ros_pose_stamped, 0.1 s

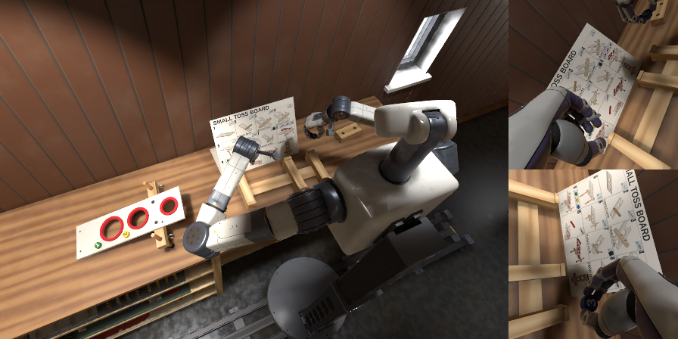R 499 -127 260, -3 -25 -97, 68 70 -21, 17, tips 15 29 124, 24 61 125, 6 62 125, -10 43 56, -22 42 51. L 455 187 303, 0 0 -100, -81 59 0, 14, tips 15 -32 124, 21 -62 125, 4 -62 125, -12 -62 121, -27 -64 109. Base. Camera -198 542 1362, 48 -27 -84, -40 -91 6
right_pose: {position: {x: 0.4985, y: -0.1271, z: 0.2600}, orientation: {x: 0.364, y: 0.923, z: -0.123, w: 0.030}}
right_gripper: {position: 0.0173}
right_thumb: {thumb_x: 0.0153, thumb_y: 0.0293, thumb_z: 0.1240}
right_index: {index_x: 0.0241, index_y: 0.0612, index_z: 0.1249}
right_middle: {middle_x: 0.0057, middle_y: 0.0621, middle_z: 0.1253}
right_ring: {ring_x: -0.0102, ring_y: 0.0431, ring_z: 0.0558}
right_little: {little_x: -0.0219, little_y: 0.0416, little_z: 0.0507}
left_pose: {position: {x: 0.4554, y: 0.1867, z: 0.3030}, orientation: {x: -0.451, y: 0.893, z: 0.002, w: 0.001}}
left_gripper: {position: 0.0144}
left_thumb: {thumb_x: 0.0154, thumb_y: -0.0323, thumb_z: 0.1241}
left_index: {index_x: 0.0210, index_y: -0.0616, index_z: 0.1252}
left_middle: {middle_x: 0.0037, middle_y: -0.0618, middle_z: 0.1250}
left_ring: {ring_x: -0.0125, ring_y: -0.0616, ring_z: 0.1214}
left_little: {little_x: -0.0271, little_y: -0.0641, little_z: 0.1088}
base: {forward: 0.0000, left: 0.0000, turn_left: 0.000}

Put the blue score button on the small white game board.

right_pose: {position: {x: 0.4982, y: -0.0783, z: 0.2911}, orientation: {x: 0.326, y: 0.934, z: -0.141, w: 0.031}}
right_gripper: {position: 0.0025}
right_thumb: {thumb_x: 0.0165, thumb_y: 0.0450, thumb_z: 0.1191}
right_index: {index_x: 0.0227, index_y: 0.0536, index_z: 0.1223}
right_middle: {middle_x: 0.0056, middle_y: 0.0540, middle_z: 0.1222}
right_ring: {ring_x: -0.0108, ring_y: 0.0428, ring_z: 0.0552}
right_little: {little_x: -0.0212, little_y: 0.0408, little_z: 0.0515}
left_pose: {position: {x: 0.4553, y: 0.1868, z: 0.3030}, orientation: {x: -0.451, y: 0.893, z: 0.001, w: 0.001}}
left_gripper: {position: 0.0149}
left_thumb: {thumb_x: 0.0153, thumb_y: -0.0323, thumb_z: 0.1240}
left_index: {index_x: 0.0211, index_y: -0.0616, index_z: 0.1254}
left_middle: {middle_x: 0.0034, middle_y: -0.0611, middle_z: 0.1253}
base: {forward: 0.0000, left: 0.0003, turn_left: 0.000}
